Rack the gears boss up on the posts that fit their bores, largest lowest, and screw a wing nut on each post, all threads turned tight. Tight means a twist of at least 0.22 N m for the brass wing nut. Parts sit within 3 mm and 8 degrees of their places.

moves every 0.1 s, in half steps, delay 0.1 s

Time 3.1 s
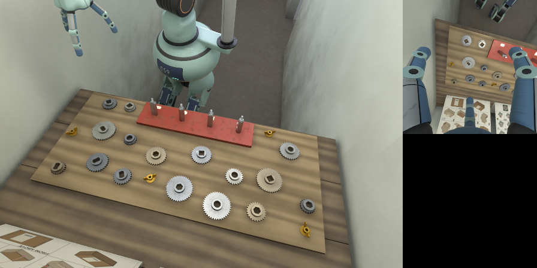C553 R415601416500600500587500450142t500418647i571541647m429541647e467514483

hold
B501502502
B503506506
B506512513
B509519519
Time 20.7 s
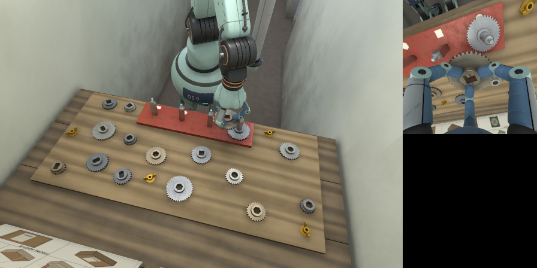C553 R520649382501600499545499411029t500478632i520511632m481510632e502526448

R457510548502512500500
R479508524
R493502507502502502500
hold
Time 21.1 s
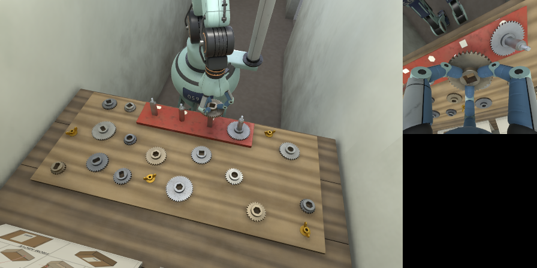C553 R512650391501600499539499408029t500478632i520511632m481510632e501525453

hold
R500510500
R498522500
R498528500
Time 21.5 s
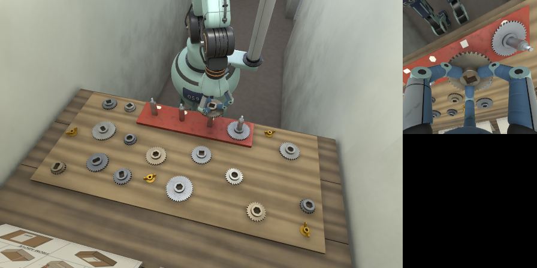C553 R512653391500600500538500408029t500478632i520511632m481510632e501526450

R500530498
R500534500
R500540500
R500550502
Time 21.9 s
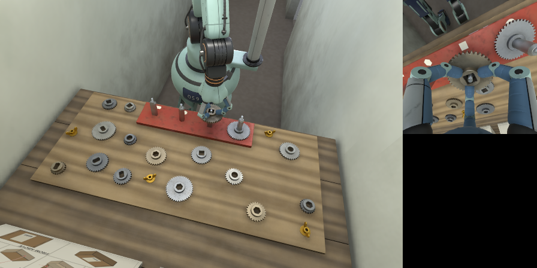C553 R512660391500600500538500408029t500478632i520511632m481511632e502527442

R500556500
R500554500
R502542502
R502522502
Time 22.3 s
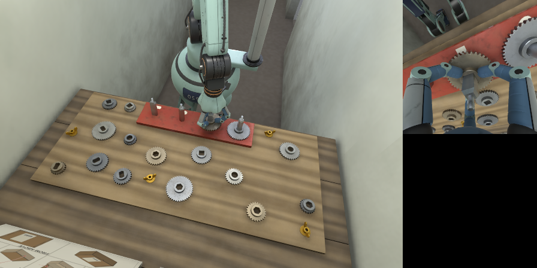C553 R512672391500600500538500408029t500478632i520511632m481511632e504532430

hold
hold
R500498500
R500500500t500510494i484492490m516491489
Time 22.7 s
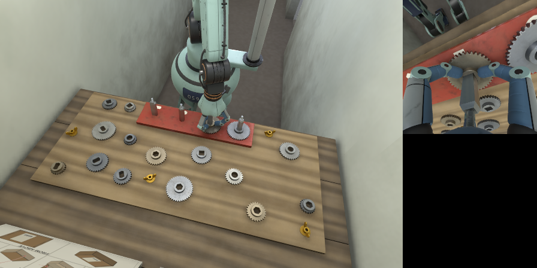C553 R512674391500600500538500408029t500478632i520511632m481511632e504532429

Rt500503498i494497497m506497497
R500496500t500499500i501500500m499500500
Rt500497500i503502500m497502500
R500490502t500495500i504503500m496503500
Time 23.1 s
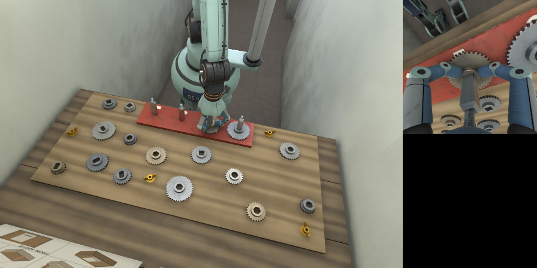C553 R512673391500600500538500408033t500476632i522512632m479511633e504532429

R500472500t500492500i506504500m493505500
R500450500t500494500i504503500
R498418498m497502500
R497396494
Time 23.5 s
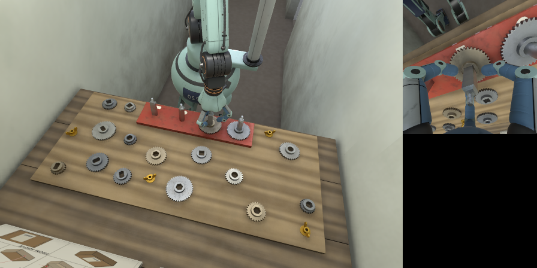C553 R512659391500600499538500408046t500469632i527515632m473516633e502528441

R492406483t500500501
R486426466502496500500
R475462435502494500500
R466492408500492500500
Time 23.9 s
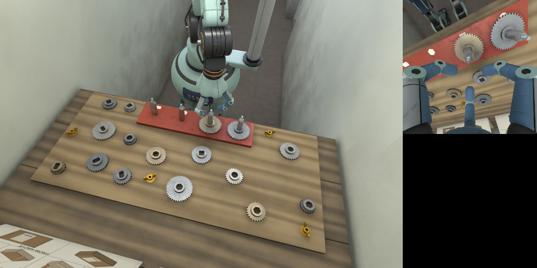C553 R509646383500600500541500409046t500469633i527516632m473515633e501526449

R458518391500488500500
R454532386500486500500
R455538382500486502500
R455538382498486502500
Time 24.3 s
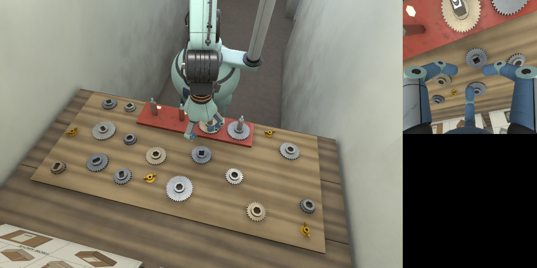C553 R499652359500600501549501413046t500469633i527516632m473515633e501533427

R455540382498486502500
R454540384498486502500
R461544399498488500500
R471548420496492500500
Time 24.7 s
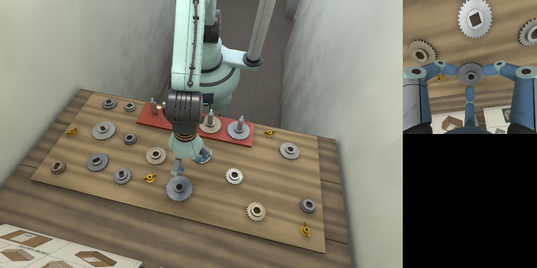C553 R489662334501600501558501418046t500469633i527516632m473515633e497546407

R481552450
R492548477498498502500
R499530494
hold
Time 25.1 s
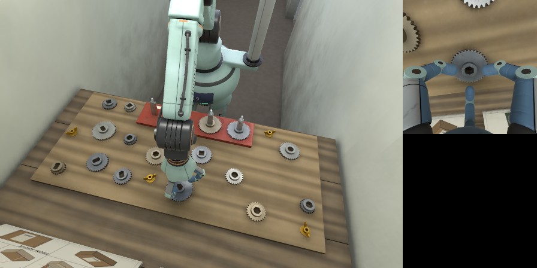C553 R487670329500600500559500419046t500469633i527516632m473515633e496554399

hold
hold
R494518495
R491532491t500504500i496498500m504497500
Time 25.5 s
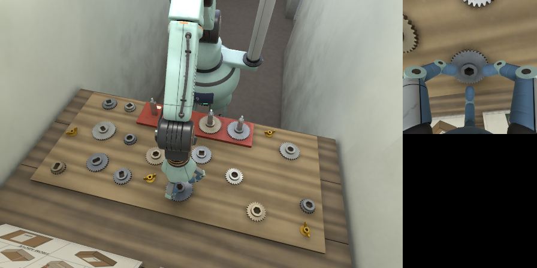C553 R487673329500600500559500419046t500469633i527516632m473515633e495555398

R493536493
R496532496m504498500
R498520500t500506500i496498500m505498500
R500506500i496498500m505498500
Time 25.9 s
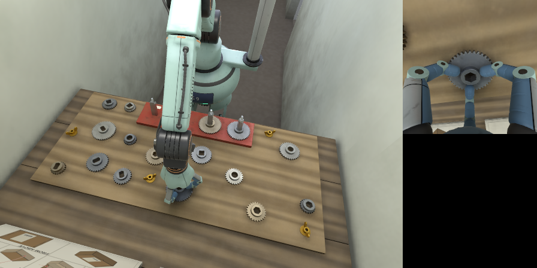C553 R486678328500600500559500419036t500474633i523514632m478513633e495558395

Ri496498500
Rt500498500i501500500m502499500
Rt500504497i493495496m508495495
Rt500510493i485491490m515491489
Rt500515491i479488485m520489485
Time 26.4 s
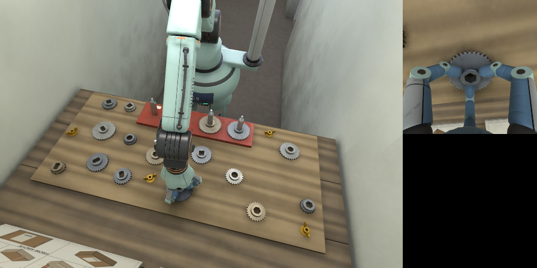C553 R486678328500600500559500419030t500477632i521512632m481511632e495558395

Ri480489486
R500496502
R499478508
R500456522
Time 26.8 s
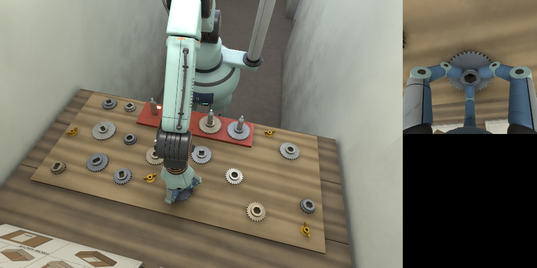C553 R486677329500600500559500419029t500477632i521511632m482511631e495557396

R500444554m518489487
R498440588500498500500
R498442608500496500500
R499446619500494500500
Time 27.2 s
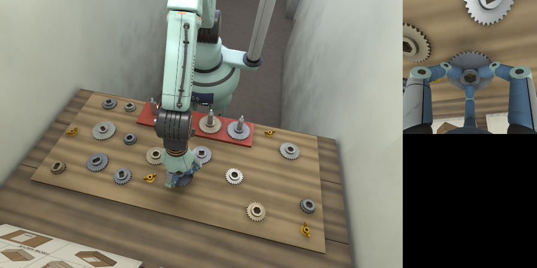C553 R486664345500600499560499420029t500477632i521511632m482511632e496543411

R499448621502494500500
R499448621502496500500
R499448621502496500500
R499452621502494500500
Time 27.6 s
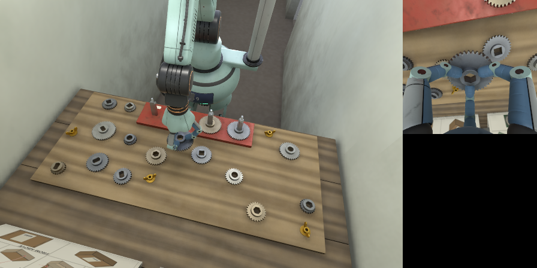C553 R486653371500600499563499422029t500477632i521511632m482511632e498530434

R499466621502494500500
R499484615
R498500588504498498500
R499508560
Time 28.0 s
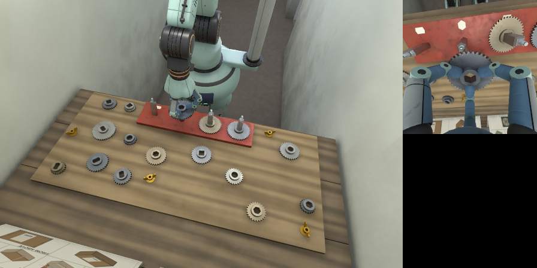C553 R486649392500600499565499424029t500477632i521511632m482511632e502525455

R499508528502498500500
hold
hold
R500498500
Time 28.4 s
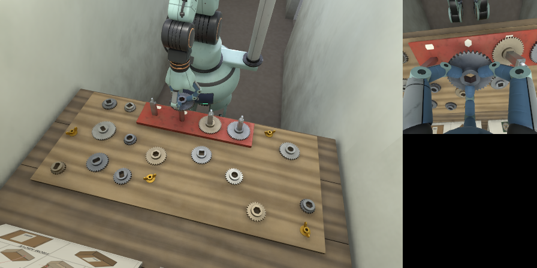C553 R486650398500600500566500425029t500477632i521511632m482511632e503525457

hold
hold
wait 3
R498508500500502500500
R496520498500504500500
